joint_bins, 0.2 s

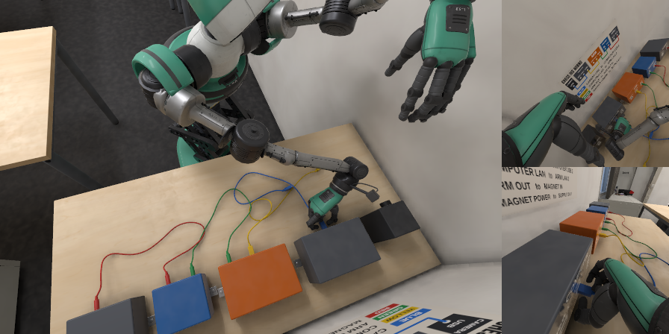R joints 101 -5 -103 35 -123 107 -12, 690 -136 771, 45 -29 -85, -50 -87 3, 17, tips 17 24 107, 17 69 107, 6 44 75, -10 40 67, -22 39 59. L joints 131 5 -46 45 81 -97 -6, 595 -11 1219, 4 -7 -100, -61 78 -8, 96, tips 15 12 123, 21 -106 124, 4 -106 125, -13 -107 122, -28 -104 102. Torso joints 126. Base. Camera 581 -434 1516, -25 36 -90, 75 66 6

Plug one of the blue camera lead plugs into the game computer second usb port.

130 132 129 138 129 133 132 44 128 128 128 128 128 128 128 128 128 128 128 128 128 128 128 128 128 128 128 128 128 128 255 128 128 128 128 128 128 128 128 128 128 128 128 128 128 128 128 128 128 128
